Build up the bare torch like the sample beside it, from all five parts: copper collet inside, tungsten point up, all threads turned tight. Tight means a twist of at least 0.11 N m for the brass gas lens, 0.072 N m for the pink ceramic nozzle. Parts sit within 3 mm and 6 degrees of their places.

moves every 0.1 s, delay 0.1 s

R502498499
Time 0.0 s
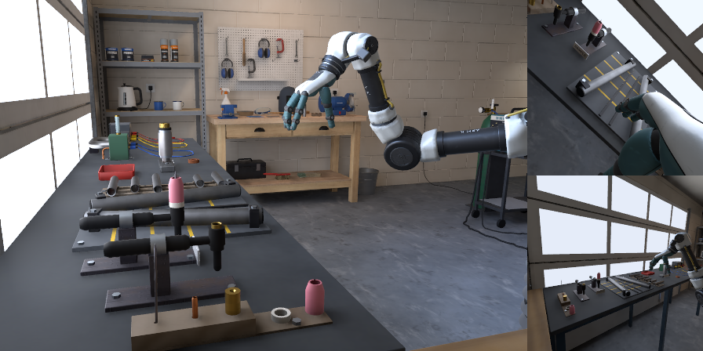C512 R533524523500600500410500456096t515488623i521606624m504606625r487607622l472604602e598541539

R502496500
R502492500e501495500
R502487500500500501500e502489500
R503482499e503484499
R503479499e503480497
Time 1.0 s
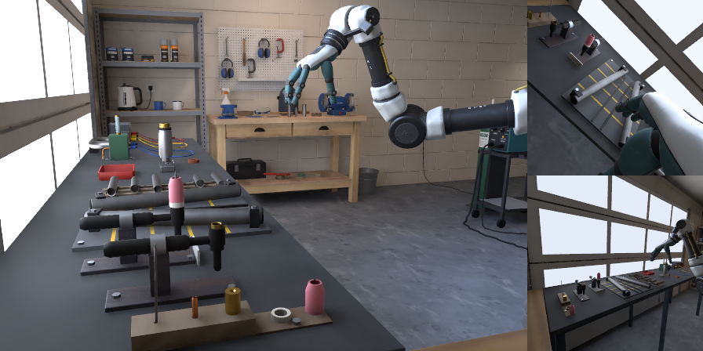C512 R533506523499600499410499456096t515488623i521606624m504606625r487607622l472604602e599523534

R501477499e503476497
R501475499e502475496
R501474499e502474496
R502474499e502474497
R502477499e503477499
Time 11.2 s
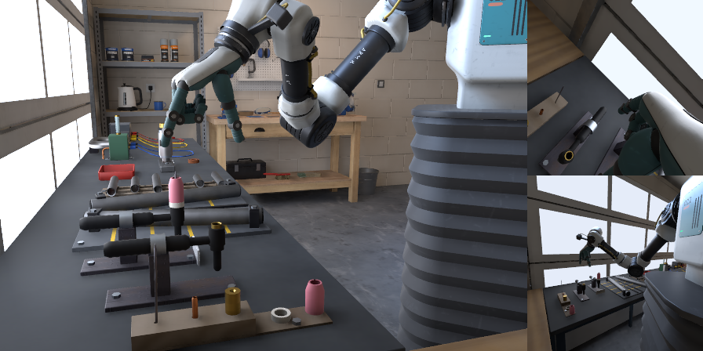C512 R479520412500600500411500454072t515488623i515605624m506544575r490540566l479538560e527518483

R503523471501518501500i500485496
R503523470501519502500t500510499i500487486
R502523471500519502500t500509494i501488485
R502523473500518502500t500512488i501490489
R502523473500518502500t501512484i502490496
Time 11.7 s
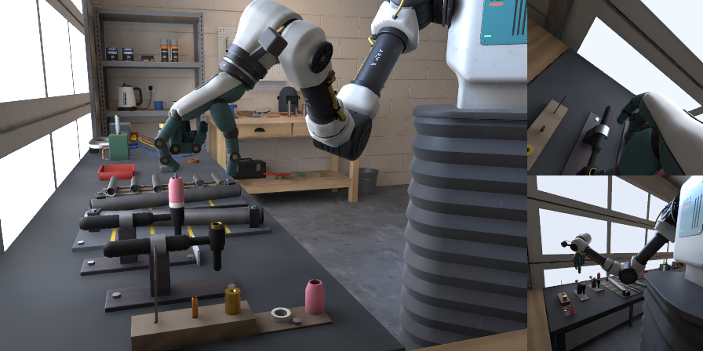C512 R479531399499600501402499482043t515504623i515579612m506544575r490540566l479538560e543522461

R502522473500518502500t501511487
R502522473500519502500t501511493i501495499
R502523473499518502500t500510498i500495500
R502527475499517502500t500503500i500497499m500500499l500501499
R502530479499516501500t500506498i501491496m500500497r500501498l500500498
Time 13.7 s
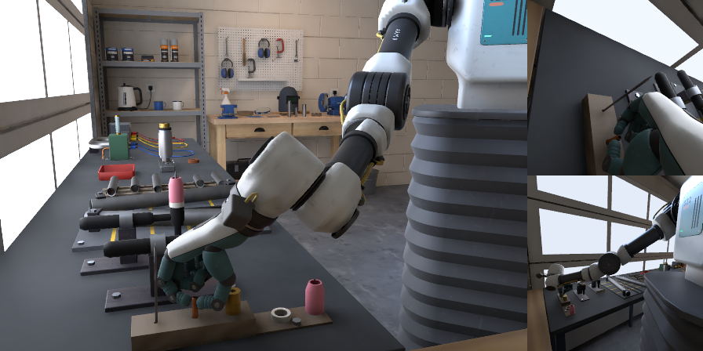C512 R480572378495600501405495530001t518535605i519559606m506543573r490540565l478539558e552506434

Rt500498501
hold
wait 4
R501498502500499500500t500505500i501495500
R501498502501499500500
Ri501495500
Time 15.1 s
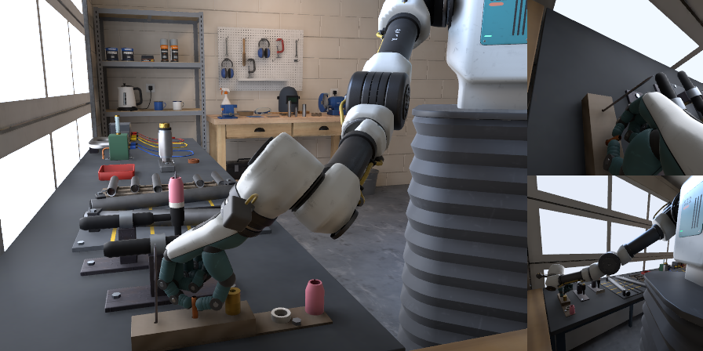C512 R480572378495600502404495529000t518534607i519556608m506543574r490540566l479539560e552506434

Rt500504498i501496498
Rm500500497r500500497l501501497
Rm500500497r500500497l500500498
Rm500500497l500500498
Rm500500497r500501497l500501498
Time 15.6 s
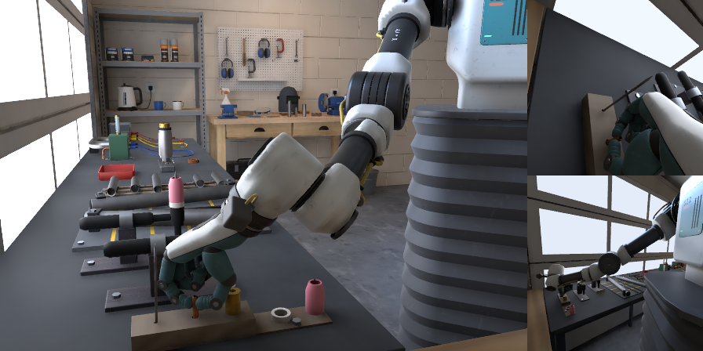C512 R480572378495600502404495529000t517536605i519554607m506543570r490540562l479540556e552506434

Rm500500497
hold
hold
R502489501i500497499m500501499r500501499l500500499
R502480501
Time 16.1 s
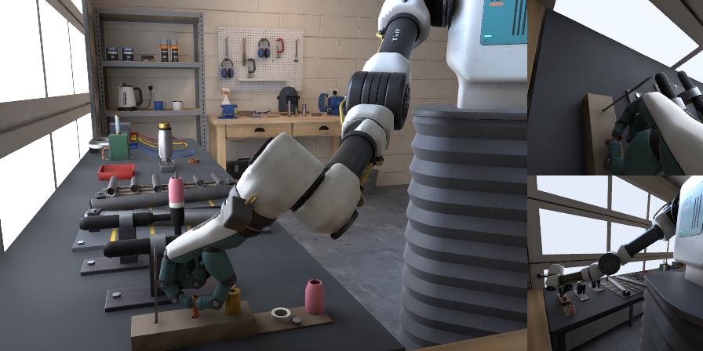C512 R480571378495600502404495529000t517536605i519554607m507544566r490541559l478541553e552507435

R502469501
R501462501
R501453501
R501450502500499500500
R502454507500494500500
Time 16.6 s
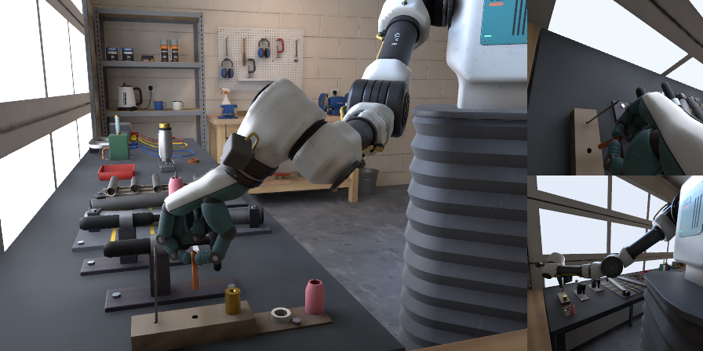C512 R480554378495600501404495528000t517536606i519554608m507544565r490542558l478540553e552509437

R502465514500488500500
R503478522500483500500
R503487527500482500500
R504495529500481500500
R504498530500481500500
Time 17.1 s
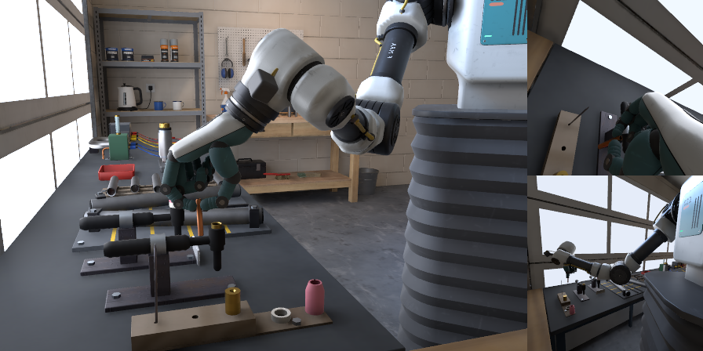C512 R481542389495600500400495501000t517536606i519554608m507544565r490542558l478540553e551521451

R504500530500481500500
R504500530500482500500
R504501530500482500500
R504501529500482500500
R504500527500483500500
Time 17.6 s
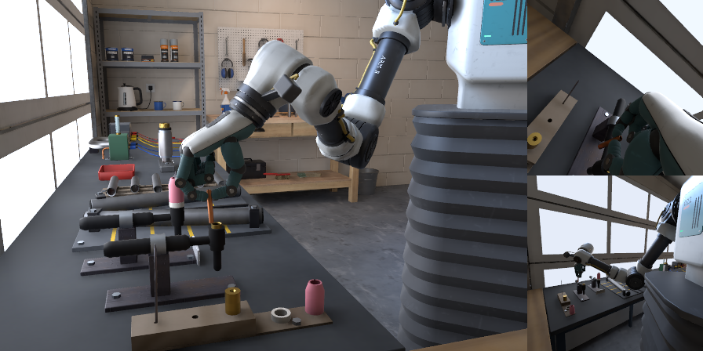C512 R482543404495600499405495468000t517536606i519554608m507544565r490542558l478540553e546529476

R504499522500486500500
R503499512500492500500
R502499504
hold
hold
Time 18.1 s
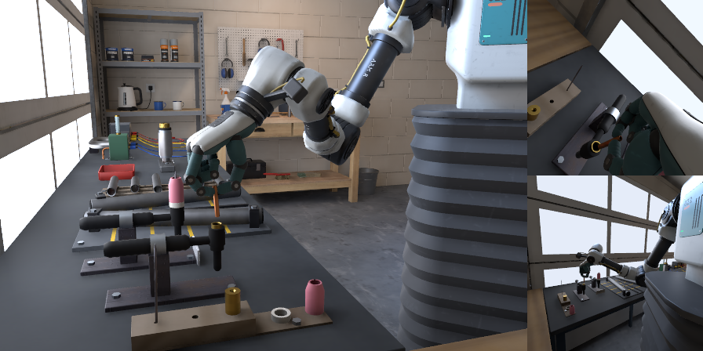C512 R483543410495600498411495456000t517536606i519554608m507544565r490542558l478540553e541528487

hold
hold
R501499499
R501499499
Rt501503500i501496498
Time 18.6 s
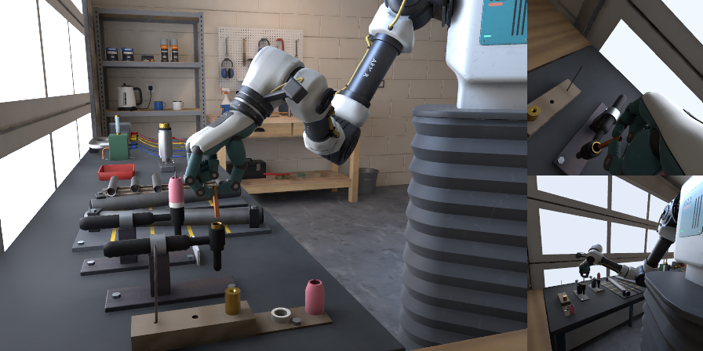C512 R483543410496600498410495456000t517536606i519554608m507544565r490542558l478540553e542528487

hold
hold
R501500500502500503500
R502503499503500505500
R503507498
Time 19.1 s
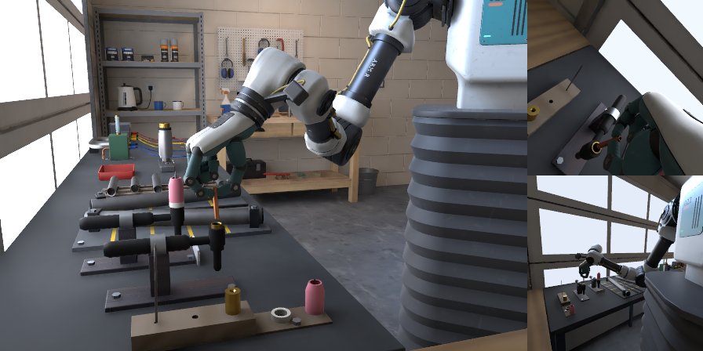C512 R483544410492600500411493456000t518536607i519554608m507544565r490542558l478540553e544529485

R502510499
R501513500
R501514500
R502513500
R501510500
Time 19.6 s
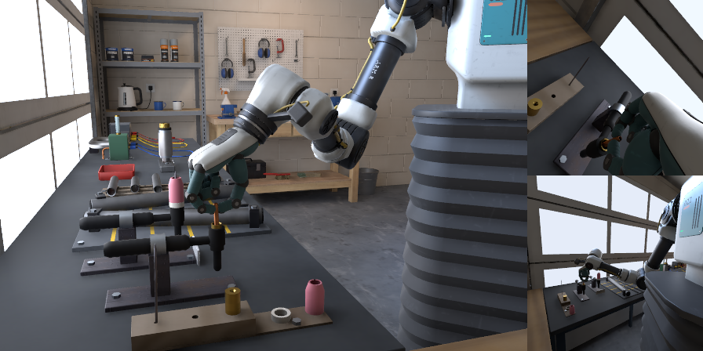C512 R483550409491600501411493456000t518536607i519554608m507544565r490542558l478540553e546531486

R501507500
R501504500
hold
hold
hold
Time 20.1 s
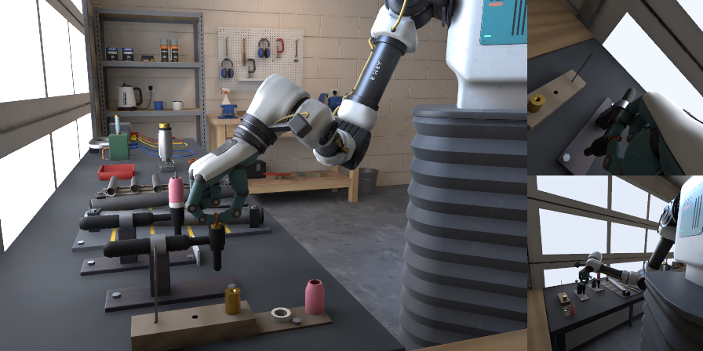C512 R483554409491600501411492456000t518536607i519554608m507544565r490542558l478540553e548531486

Rt500502499i500498499
Rt499500500i500499500
Rt500498500i500502500
Rt500496500i500504499
Rt500489499i499513499m500500502r500500502l500500502
Rt499489499i498517500m500499505r500500503l500499504
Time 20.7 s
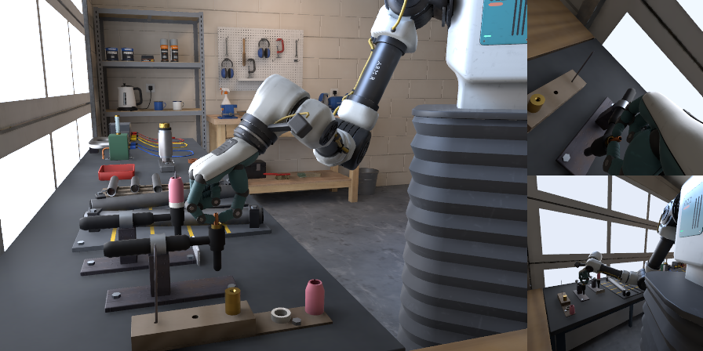C512 R483554409491600501411492456002t518533607i519556608m507544565r490542558l478540553e548531486

Rt499491500m500500506r500500504
Ri499506500m500500506l501499504
Rr500500502
Rm500500503r500500502
R501493500l500500501
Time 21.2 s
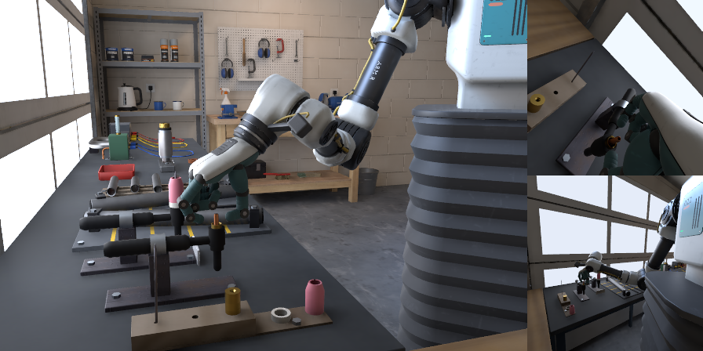C512 R483554409491600501411492456021t517522606i517572607m507544573r490542563l479539558e548531486

R501484500r500499502l500500501
R504477497501497500500
R510478492501492501500
R515484487501487501500
R518492484501483501500
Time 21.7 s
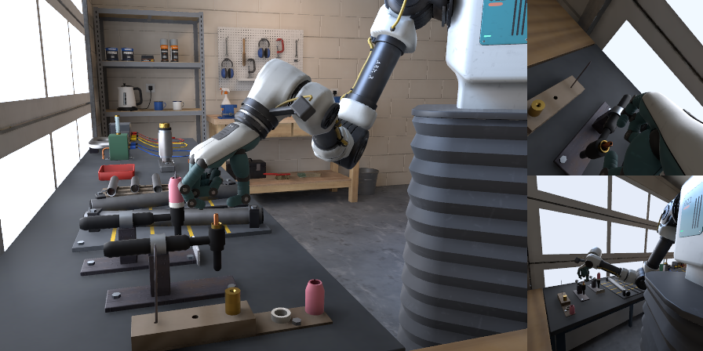C512 R485546407491600501414492449022t517522606i517572607m507544574r490541565l479539559e547531484

R518498482501481502500
R518502482501481502500
R518502483502481502500
R518503483502481501500
R518502483502481501500
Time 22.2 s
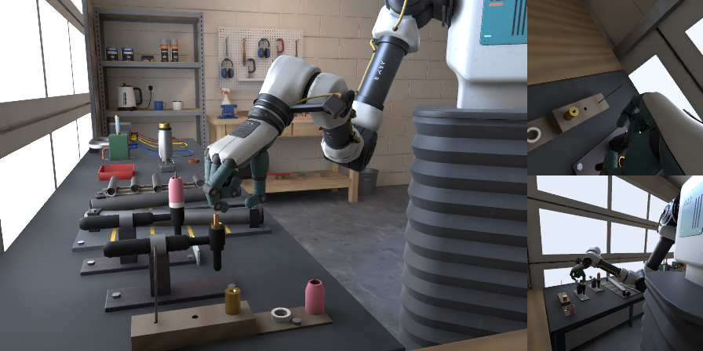C512 R493546399488599500433492426022t517522606i517572607m507544574r490541566l479539559e551532481

R518503482502481502500
R518504483502481502500
R518506484502481501500
R516509485502481501500
R514513487502481502500
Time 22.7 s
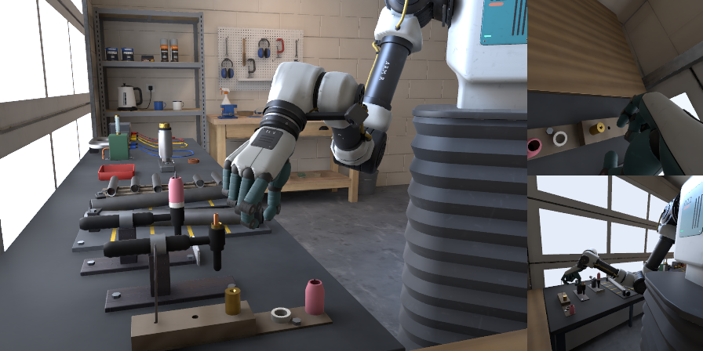C512 R502549391485599500462494408022t517522606i517572607m507544574r490541566l479539559e554532476

R511518491502481502500
R508520494502482502500
R504522497503482502500
R502522499503481502500
R501523500502482501500
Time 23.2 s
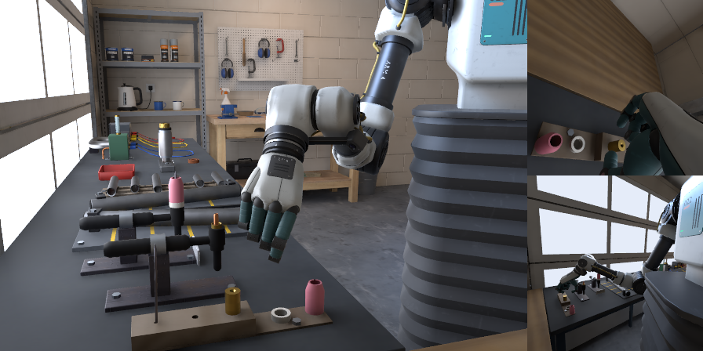C512 R506560386482598499498499400022t517522606i517572607m507544574r490541566l479539559e554532475

R502524501502483501500
R501524501502488501500
R502523500501494501500
R502517500
R502508500
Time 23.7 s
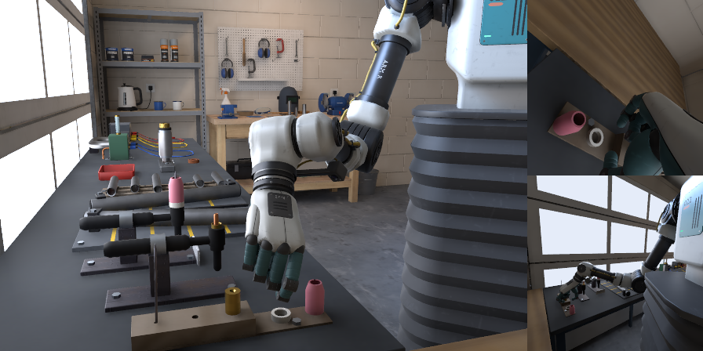C512 R506573386481598498519502402022t517522606i517572607m507544574r490541566l479539559e553532475

hold
hold
hold
R503506500
R505513499
R505516499
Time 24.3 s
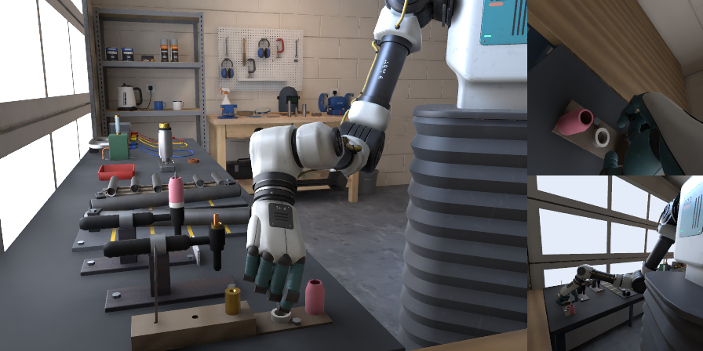C512 R506575386480598498519502402022t517522606i517572607m507544574r490541566l479539559e553532475

R502512500
R501507500
hold
hold
Ri499500501
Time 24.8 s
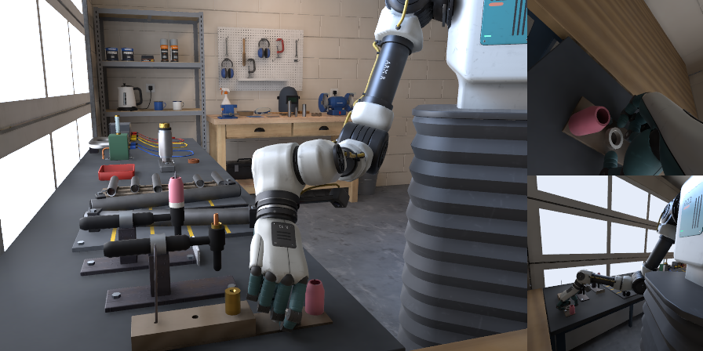C512 R507581385480598498519502402021t517522606i517572607m507544574r490541566l479539559e555532475

hold
Rt500505500i500496501
Rt501505500i501495500
R501499501i501495500
Ri501495500
Rt500502500i500495500
Rt500498500i500499500
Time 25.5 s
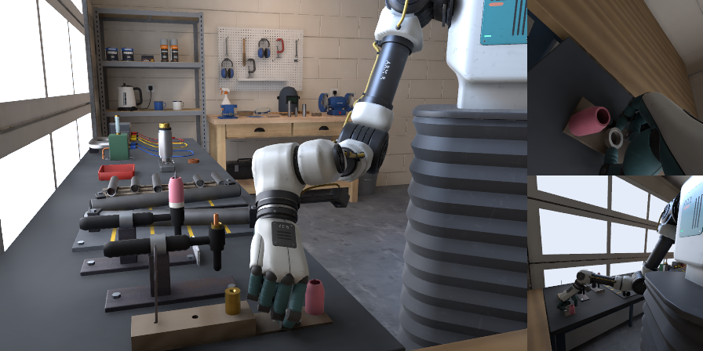C512 R507581385480598498519502402014t517526607i518566608m507544574r490541566l479539559e555532475

Rt500501499i500499499m500500499r500500499l500500499
Rt500502498i501498498m500500497r500500497l501500497
R501493500t500504499i501496499
R501483500m500500497r500500497l501501497
R501471500m500500497r500500497l500500498
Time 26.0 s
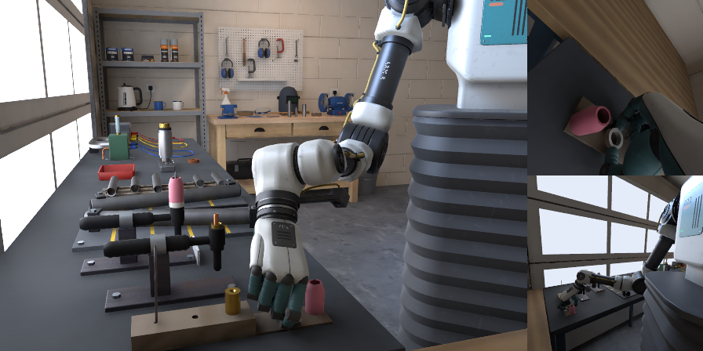C512 R507580386481598498519502402013t517527606i518564607m507544572r490541563l479539557e555532475

R501462500t500503499i500496499m500500497l500500498
R501453500m500500497r500500497l500500498
R501449500m500500497l500501498
R498449503
R492452509i501495498m500500497r499501499l500501499
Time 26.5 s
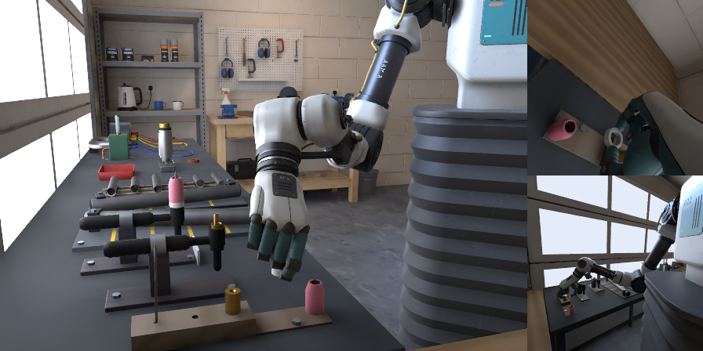C512 R507561386480598498519501402012t517528606i517565608m507544567r490540559l479540554e551531475

R482463519
R472479528
R466493535r500501499
R464499537
R466502535
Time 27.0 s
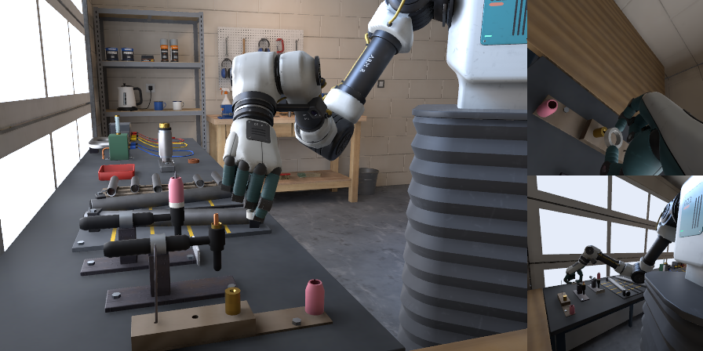C512 R494546398480598498519502402012t517528606i518565608m507544564r490542558l478541553e530521491

R471506530
R480511521
R491514510
R498513503
hold
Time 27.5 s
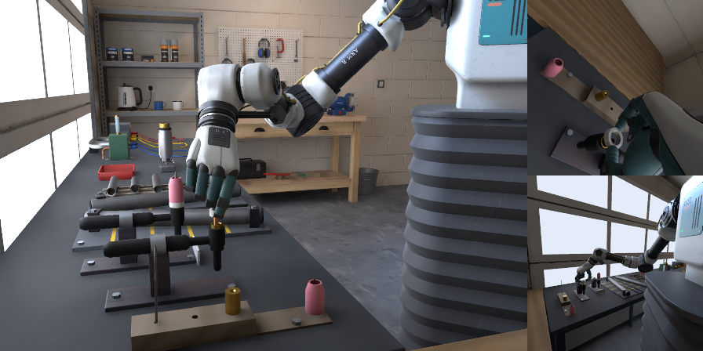C512 R483551409481598498519501402012t517528606i518565608m507544564r490542557l478541553e523514502

hold
hold
R500499500
R500499500500500499500
R499499499499500498500
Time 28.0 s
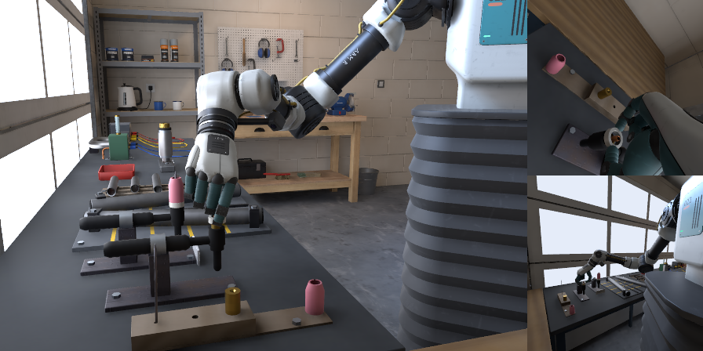C512 R483553409481598498519502402012t517528606i518565608m507544564r490542557l478541553e524515502

R499499499
R500500500
R501502500
R502504500
R502504500
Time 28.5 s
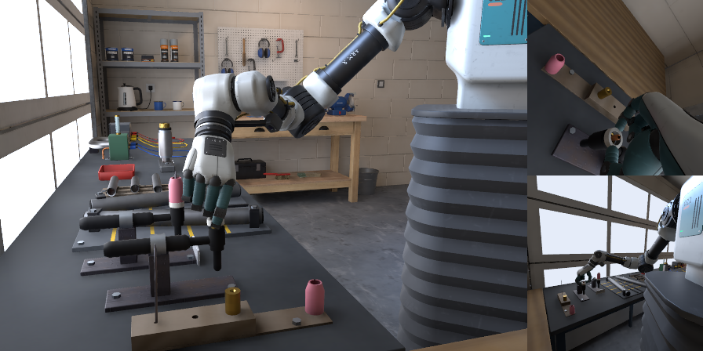C512 R482554409482598497519500402012t517528606i518565608m507544564r490542557l478541553e524515502

R501504500
R501502500
hold
R501498500
hold
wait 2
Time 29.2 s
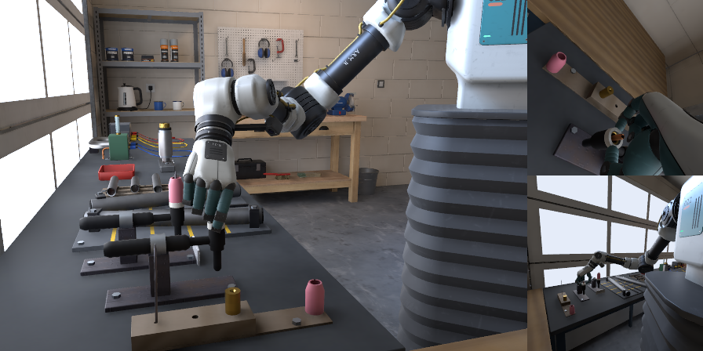C512 R482555409482598497519500402012t518528607i517565608m507544564r490542557l478541553e524515502

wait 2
Rt500501500i500497499
Rt500501500i500499500
Rt500498500i500502500
Rt500495501i500504500
Rt499493501i499507499m500500502r500499502l500500501
Rt499495500m500499506r500499504
Rt499498499m500499507l501498503
Rm500500506l501498503
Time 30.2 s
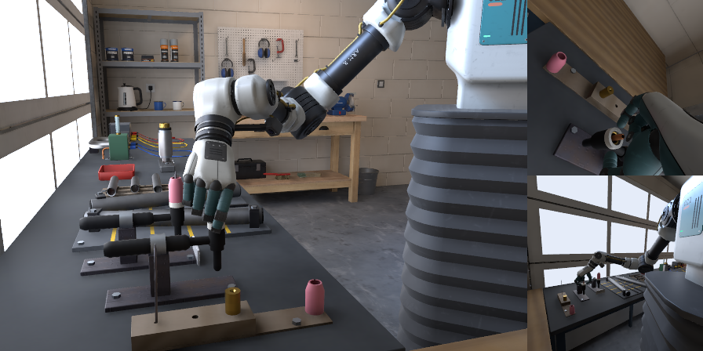C512 R482555409482598497519500402022t517521607i517572607m507543568r490541560l478541554e524515502

R501494500t500501499m500501504r500500502l501498503
R501485500i500499500r500500502l500500502
R503477495500498499500r500500502l500500502
R506473484501494498500r500500502
R509479470502491496500m500500501r500500502l500500502
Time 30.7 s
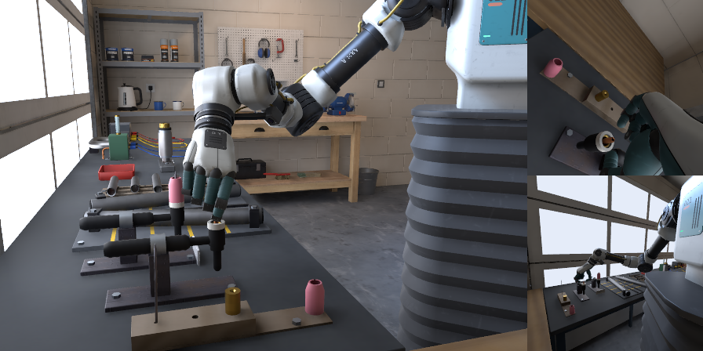C512 R483549408483599497521500402021t517522606i517572607m507544574r490541564l479539558e522513502

R513492457503488494500
R516505451503487493500r500499501
R517511449503486493500
R515518457502487494500
R511527471501488494500
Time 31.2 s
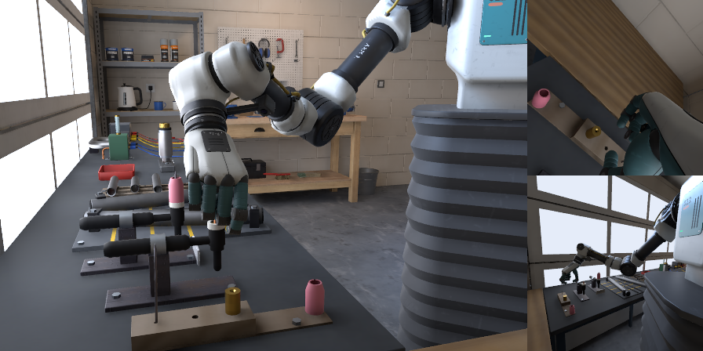C512 R491551383496600499544501410021t517522606i517572607m507544574r490540566l478539559e530514464

R506532487501491496500
R502529496500495498500
R501520500
hold
hold
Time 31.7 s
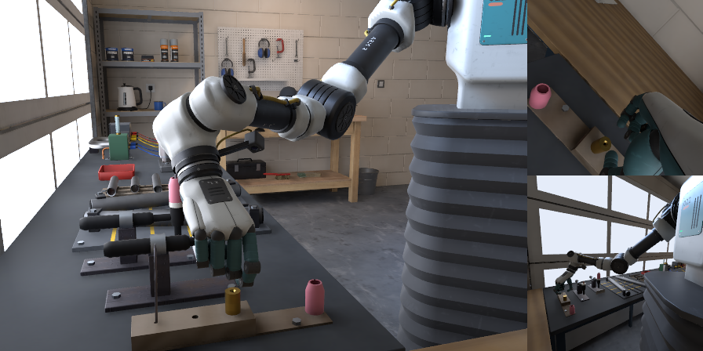C512 R492564380500600500551500414021t517522606i517572607m507544574r490540566l478539559e532511456

R501498501
hold
hold
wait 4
R502506502t500501500i500499500
R502515503t501506499i501494498m500500498r500501499l501501499
